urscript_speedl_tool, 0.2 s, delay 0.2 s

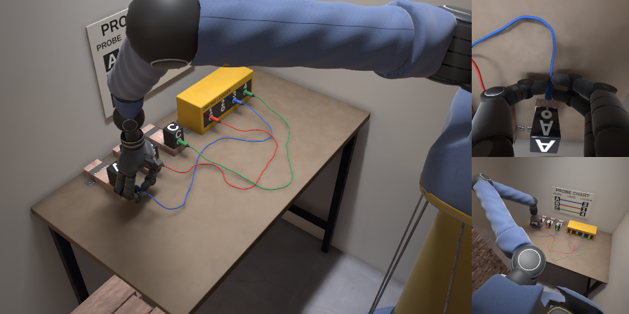R -254 933 905, 0 100 -1, -56 -1 -83, 4, tips 0 -15 158, 15 11 160, -15 13 160. Base. Camera 979, 1 66 75, 100 -1 0

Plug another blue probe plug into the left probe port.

speedl(in_tool([-0.025, -0.004, -0.001, 0.00, 0.00, 0.00]), a=5)
rq_move(255)
set_thumb([0.000, 0.000, 0.000])
set_index([0.000, 0.000, 0.000])
set_middle([0.000, 0.000, 0.000])
set_base([0.000, 0.000, 0.00])
